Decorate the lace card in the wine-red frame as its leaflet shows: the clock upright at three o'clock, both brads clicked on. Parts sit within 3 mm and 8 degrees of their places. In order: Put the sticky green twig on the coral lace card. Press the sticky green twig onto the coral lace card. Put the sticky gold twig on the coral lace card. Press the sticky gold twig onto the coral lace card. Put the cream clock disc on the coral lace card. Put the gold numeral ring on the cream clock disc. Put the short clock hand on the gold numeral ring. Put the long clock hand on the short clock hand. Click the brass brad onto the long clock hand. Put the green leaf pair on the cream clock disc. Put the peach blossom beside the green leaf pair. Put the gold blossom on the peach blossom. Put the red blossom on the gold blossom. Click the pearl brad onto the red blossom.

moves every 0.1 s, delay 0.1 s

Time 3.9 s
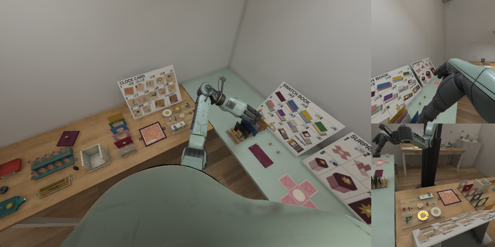C556 R584655373570568520553468421116t519487648i527625649m505626650r484626645e509647301

hold
B504500500
B515500500
B529500500
B540500500
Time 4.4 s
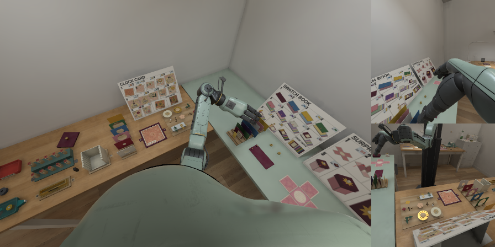C556 R584654374570568520553469421116t519487648i527625649m505626650r484626645e508647302

B546500500
B546500500
B540500500
B529500500
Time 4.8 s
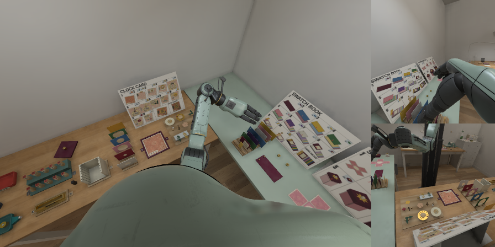C556 R584655373570568520553468421116t519487648i527625649m505626650r484626645e510647298

B515500500
hold
hold
hold
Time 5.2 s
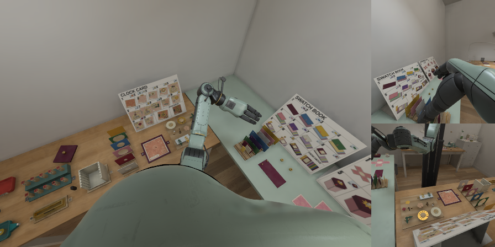C556 R584655373570568520553468421116t519487648i527625649m505626650r484626645e509647301

hold
hold
hold
hold
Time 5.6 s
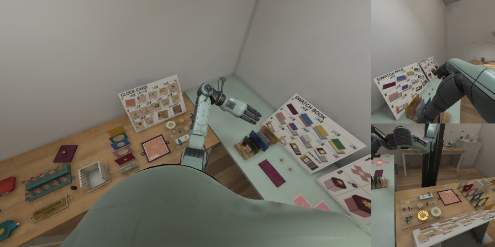C556 R584655373570568520553468421116t519487648i527625649m505626650r484626645e509647301

hold
R500502500
R500509501e500508500
R500516500e500517500
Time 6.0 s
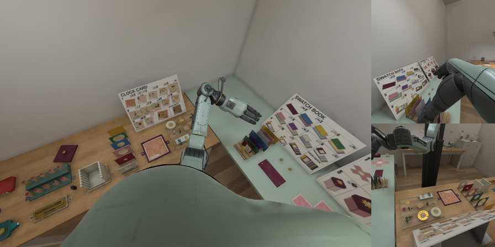C556 R584655373570568520553468421116t519487648i527625649m505626650r484626645e509647301

R500522500e500521499
R500525500e500521499
R500524500e500521499
R499521500e500521500
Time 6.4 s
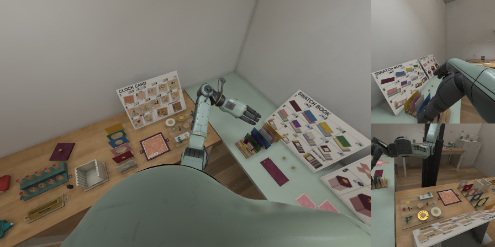C556 R584657373570568520553468421116t519487648i527625649m505626650r484626645e509646301

R499520500e500521500
R500519500e500521500
R500520500e500521500
R500518500e500521500
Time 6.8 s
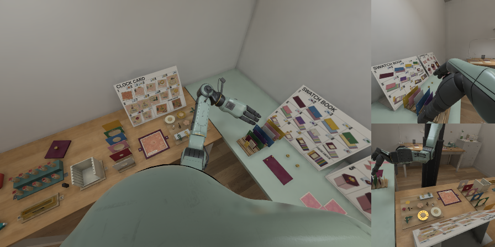C556 R584657373570568520553468421116t519487648i527625649m505626650r484626645e509646301

R500513500e500519501
hold
hold
R500500499
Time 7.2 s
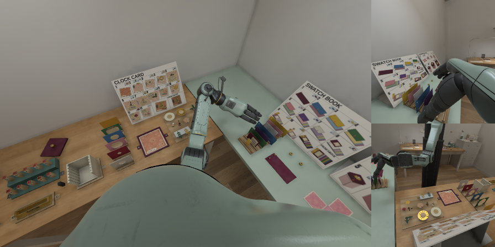C556 R584654373570568520553468421116t519487648i527625649m505626650r484626645e509647301

hold
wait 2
Ri499500500m500492500r500498500
R500500500i496500500m500469494r500477500
Ri494500499m501441472r501439484
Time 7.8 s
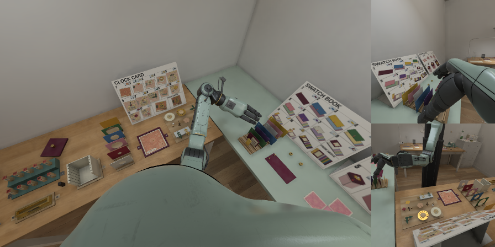C556 R584655373570568520553468421116t519487648i527625649m505624650r484626645e509647301

Ri494500499m502440447r502428449
Rm502464454r502453438
Rr502485455
Rm501497492r501498486
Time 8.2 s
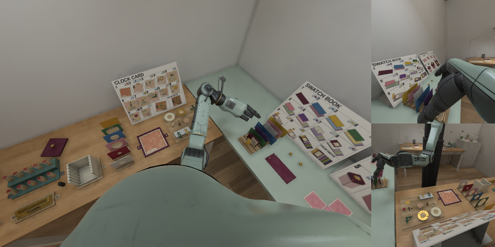C556 R584655373570568520553468421084t519487647i520625648m507555601r486549598e509647301

Rm501499493r501500495
hold
R498500499501499500500t500503501i500490502m500500497
R493501498504496499500t500506501i500487502
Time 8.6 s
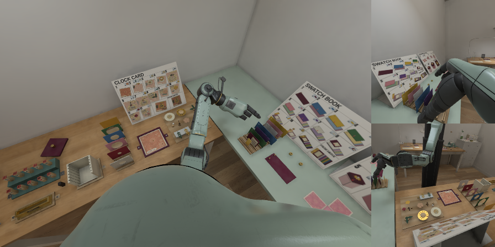C556 R584655373570568520553468421083t519487647i520625648m508553590r487548581e509647301

R485501496508492497500t500509501i500486501
R475502492512487495500t500510500i500489500
R468503489514483494500t500510500i500490500
R465504489514481493500t500510500i500490494
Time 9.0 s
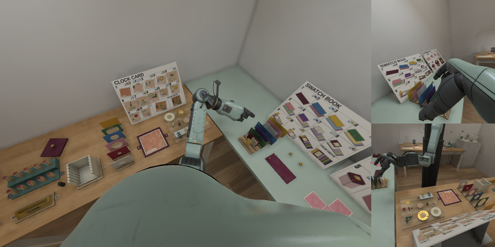C556 R577655372569563536561475425065t520497649i520608650m508553590r487548580e504654290

R463504489513480492500t500511500i500489488
R459505489509478492500t500510497i502490484
R456505489506477493500t500511490i502491487
R452506489502475493500t502511483i502491492
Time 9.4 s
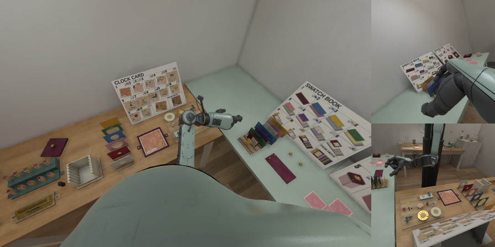C556 R560656369559547566580479443044t520510648i521593638m508553590r487548580e498664264

R449507489497473494500t502509483i501497497
R449507490490473495500t501508490i500497500
R451506491485475496500t500504496i500498500
R455507493481477497500
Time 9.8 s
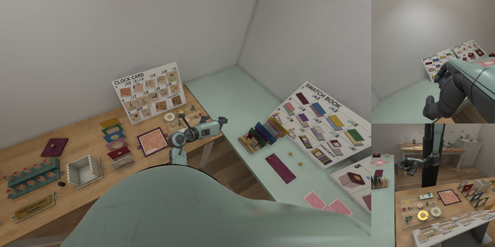C556 R537659364533547582593470479027t522523630i523586630m508553590r487548580e498666239

R459508495478479498500t500501500
R462508496476481498500t500502500
R465508498475482498500i500498500
R467509499474483499500i500499500
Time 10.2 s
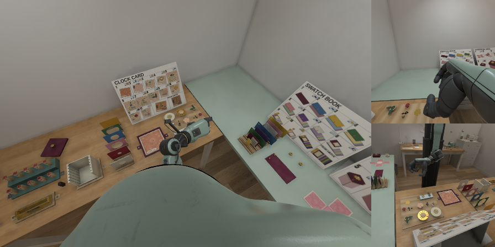C556 R517663361511571570592467519023t522526629i523584630m508553590r487548580e499665233

R469511499473484499500t501501500i500501500
R470513500473484498500t501502500i500501500
R471515500473485498500
R472521500473486498500t500501500
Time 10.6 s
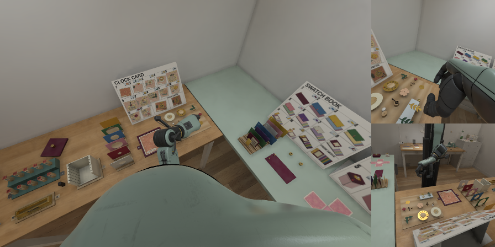C556 R503668359500592539583478551021t522528629i523584630m508553590r487548580e497666244

R473528501473486498500
R480528501480490498500
R490522501490495499500
R497513500
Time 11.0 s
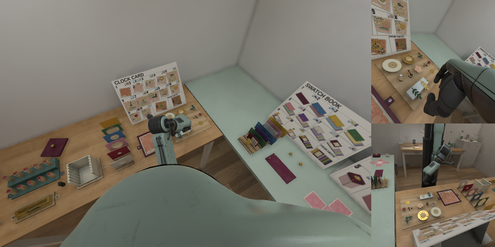C556 R492680357500600503571498571020t523529629i523584630m508553590r487548580e493665258

R500505499
R500501499
hold
hold
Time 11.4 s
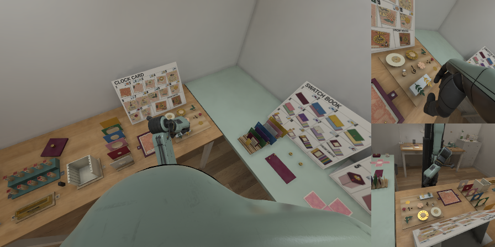C556 R491684357500600500570499572020t523529629i523584630m508553590r487548580e493665258

R500500501500502500500
R501501501500505500500
R502506502500510499500
R504513503501515498500
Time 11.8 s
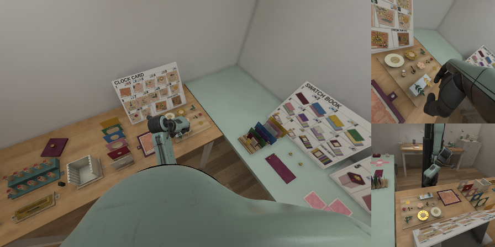C556 R491684357500600500572500569020t523529629i523584630m508553590r487548580e493665259

R504526503502516498500
R503539503501515498500
R502535502500510499500
R501521501
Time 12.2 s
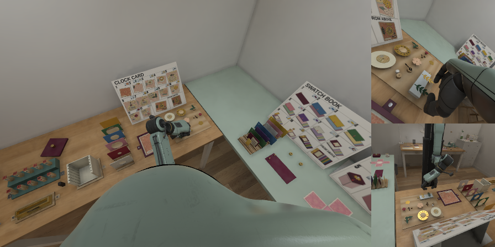C556 R493695359503600501586497550020t523529629i523584630m508553590r487548580e492664260

R500510500
R500503499501500500500
hold
R500500500
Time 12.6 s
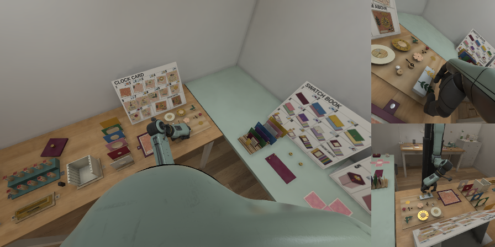C556 R493701359503600502588496548020t523529629i523584630m508553590r487548580e492665260

hold
R500501500
R501503500
R501506500
R500506500
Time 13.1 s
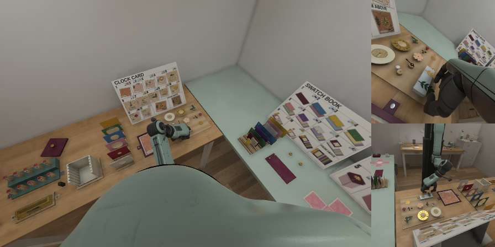C556 R493702359503600502588496548020t523529629i523584630m508553590r487548580e492665259

R500504500
R500503500
hold
hold
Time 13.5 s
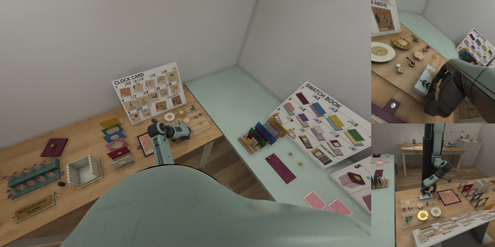C556 R493704359503600502588496547020t523529629i523584630m508553590r487548580e492665259

Rt500502500i500498500
Rt500505500i501495500
hold
Ri501495500
Ri500495500
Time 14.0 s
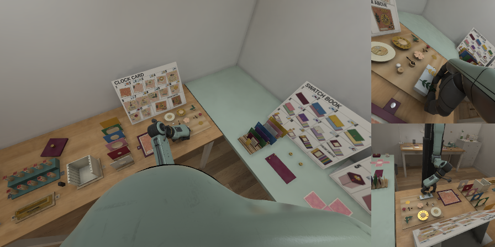C556 R493704359503600502588496548014t523533629i523579630m508553590r487548580e492665259

Rt500501500i500495500
Rt499502500i500495500
Rt500503500i501495500
Rt500504500i501495500
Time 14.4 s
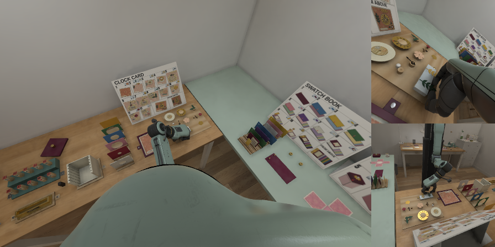C556 R493704359503600502588496548009t522535629i524574630m508553590r487548580e492665259

Rt500504500i500500499
Rt500503500i500501499
Rt500500499i500497498
Rt501501498i501494498m500500496r500500497
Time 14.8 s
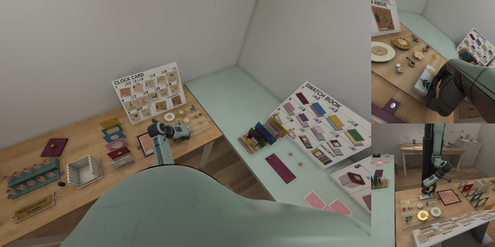C556 R493704359503600502588496548006t522539629i524573631m508553590r487548580e492665259

Rr500500496
Rt500503498m500500496
Rm500500496r500500496
Rm500500496
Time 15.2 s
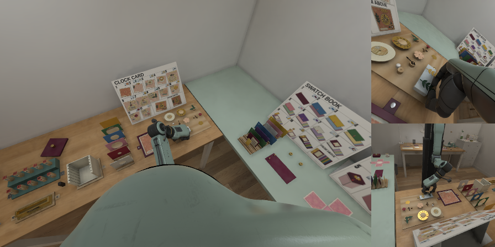C556 R493704359503600502588496548006t523537629i524571630m508553586r487548576e492665259

R500499500m500500496r500500497
R500498500m500500496r500501497
R500498500
R500497500
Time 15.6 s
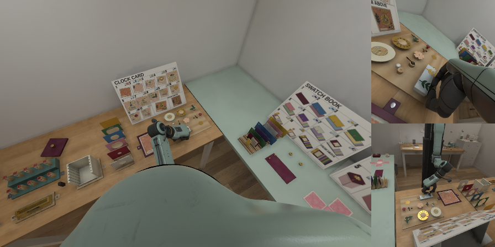C556 R493704359503600502588496547006t522537629i524571630m508553580r487549572e492665259

R500495500m500501499r499501498
R500494500
R500493500
R500493500
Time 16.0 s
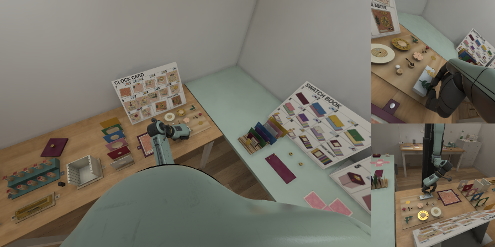C556 R493702359503600502588496548007t522537629i524571630m508553578r486550570e492665259

R500494500
R500495501
R500497501
hold
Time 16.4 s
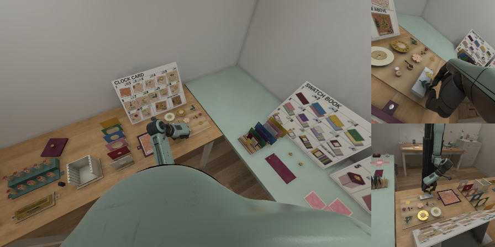C556 R493699359503600502588496547007t522537629i524571630m508554578r486550569e492664260

hold
R497496499500496500500
R494493499501492499500
R491493498503486499500
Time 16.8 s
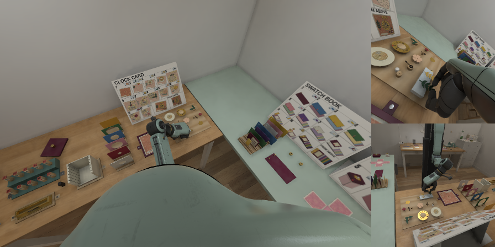C556 R493698359503600502587496550007t522537629i524571630m508554578r486550569e492665259

R487494497504480499500
R484495497504476498500
R482496497505474498500
R481498497505473497500
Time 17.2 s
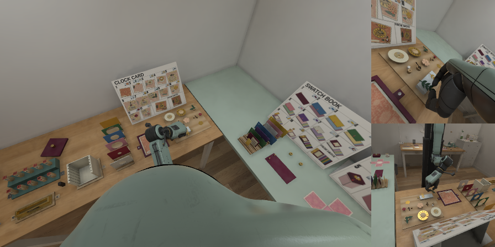C556 R487695358505600508569491572007t522537629i524571630m508554578r486550569e494666251

R481498497505472497500
R482498497505472497500
R482499497505472496500
R482500498505472496500
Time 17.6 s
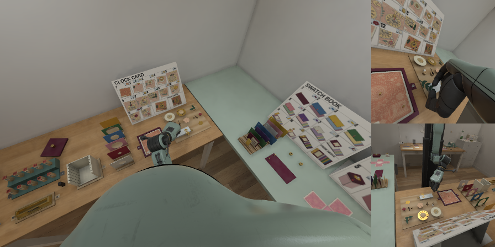C556 R479694357505598517532482593007t522537629i524571630m508554578r486550569e498666240

R482500498504473495500
R482500497504473495500
R481500497504472495500
R482501498503473495500
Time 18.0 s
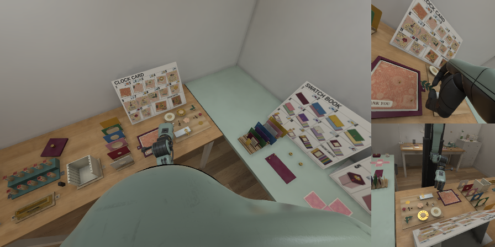C556 R471694357504597525490476596007t522537629i524571630m508554578r486550569e500665234

R483501498503474495500
R482501498503473495500
R482502498502472495500
R482502499501472495500
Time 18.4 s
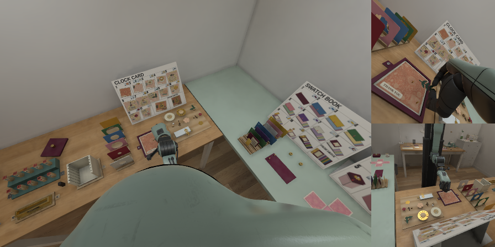C556 R462694356502595531450474582007t522537629i524571630m508554578r486550569e499666234

R482502499501472495500
R482502499501472495500
R482503498500472495500
R482504498500472495500
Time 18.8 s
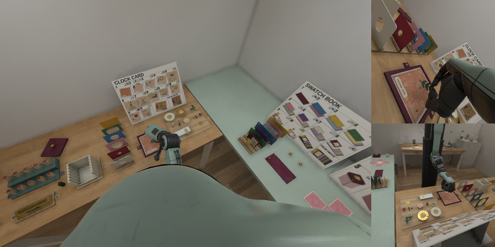C556 R454695355497594533418478553007t522537629i524571630m508554578r486550569e497666242

R482504499499472496500
R482504500498472496500
R482504500498472496500
R482506499497472496500
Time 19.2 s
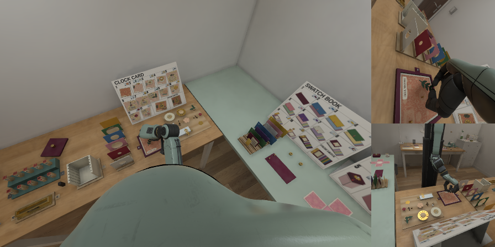C556 R446697355490595531402485513007t522537629i524571630m508554578r486550569e495665255

R482507499497471496500
R482509500496471497500
R483512501496473497500
R487512500497481498500
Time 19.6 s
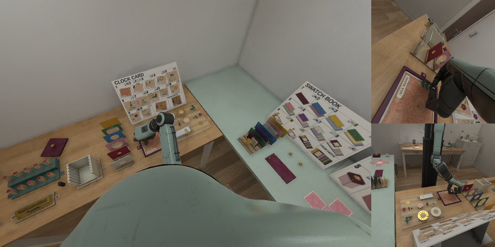C556 R437700354484596522405491471006t522537629i524571630m508554578r486550569e491662272

R493511499497489499500
R498507499498495500500
hold
hold
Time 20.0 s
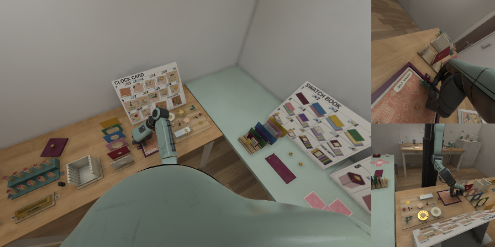C556 R434705353482597515413491452006t522537629i524571630m508554578r486550569e488658281

hold
R499501501
R500503501500501499500
R500504500
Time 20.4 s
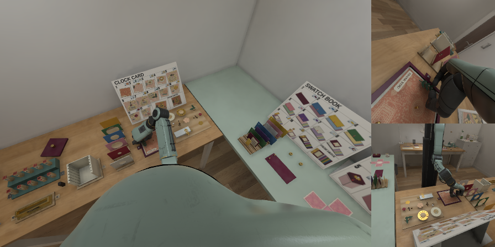C556 R433705354482597515412491453006t522537629i524571630m508554578r486550569e488658281

R500504500
hold
R500501500
R500502500
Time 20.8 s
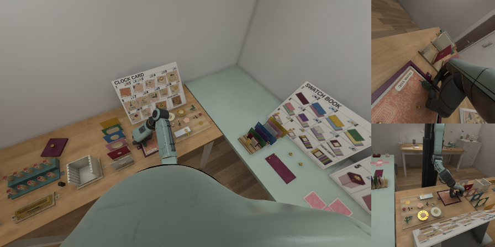C556 R434707354483597515412492453006t522537629i524571630m508554578r486550569e488658281

hold
R500501500
hold
hold
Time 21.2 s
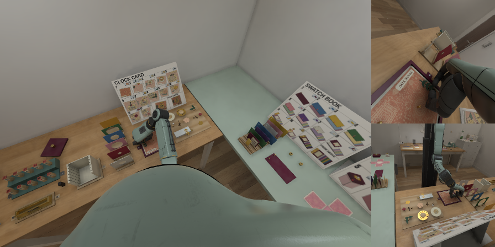C556 R434707354483597515412492453006t522537629i524571630m508554578r486550569e488658281

hold
Ri500497499r500500501
Rt500502499i500500499m500499505r500499504
Rt500501500i499503500m500498509r500499507
Rt500500501i499505500m500499509r500499507
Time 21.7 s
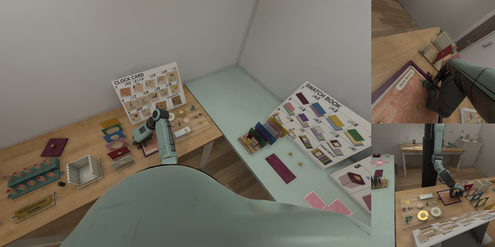C556 R434707354483597515412492453006t522537628i524571630m508553581r486549572e488658281

Rt500499500m500500506r501499506
Ri499504501
Rt500496500i499506501m500501502r500500502
Rt501491503i499510502
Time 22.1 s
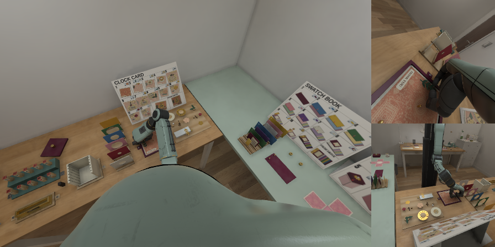C556 R434707354483597515412492453007t522538628i524575630m508552589r487548579e488658281

Rt501489502i499508500
Rt500489502
Rt500493500
Rt500501499
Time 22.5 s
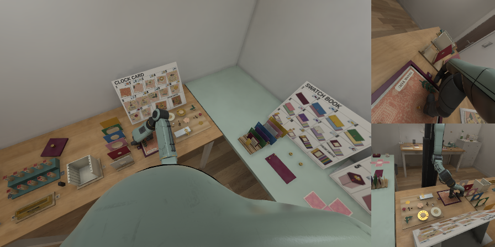C556 R434707354483597515412492453024t523526630i523584630m508553590r486549580e488658281

R501500500t500504499i500499500
R502500501
R502499501
hold
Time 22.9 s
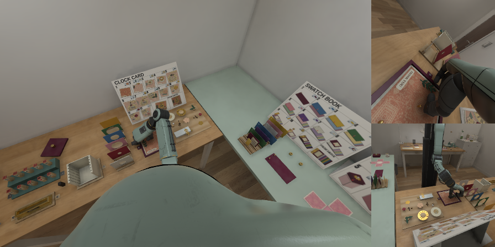C556 R434707354483597515412492453020t523529629i523583630m508553590r486549580e488658281

R500498500
R500496500
R500494500
R500493500
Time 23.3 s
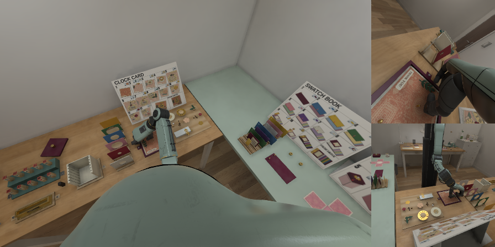C556 R434706354483597515412492453020t523529629i523583630m508553590r486549580e488658281

R500494500
R500496500
hold
hold
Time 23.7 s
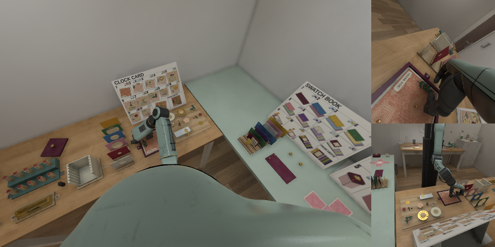C556 R434704354483597515412492453020t523529629i523583630m508553590r486549580e488658281

hold
R497499494493499499500
R494499487487498498500
R494502486485498498500
R495505487487499498500
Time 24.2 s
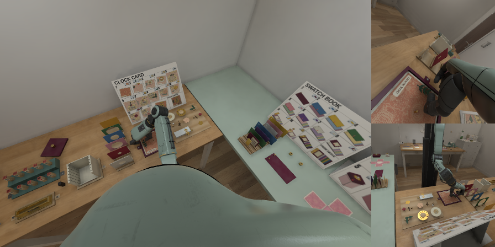C556 R433704351484599505413489453020t523529629i523583630m508553590r486549580e487657284

R497506492492500499500
R499507497
R500506500
R500505501
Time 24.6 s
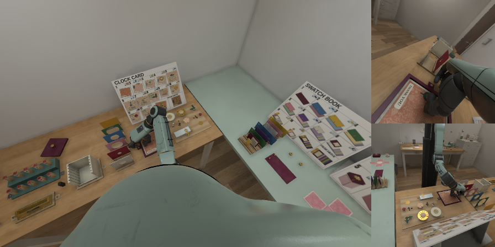C556 R432706347486599492413484454020t523529629i523583630m508553590r486549580e486656287

R500504501
R500504500
Rt499499500
hold
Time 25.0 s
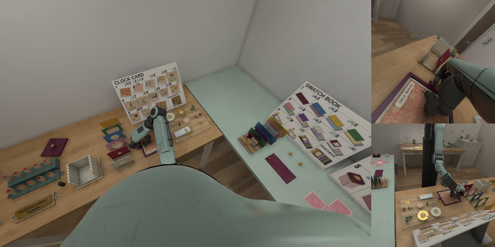C556 R432708347486599493413484454019t523530628i523583630m508553590r486549580e486656287

hold
hold
R500500500t499498501
R500497500t499498502
R502492502
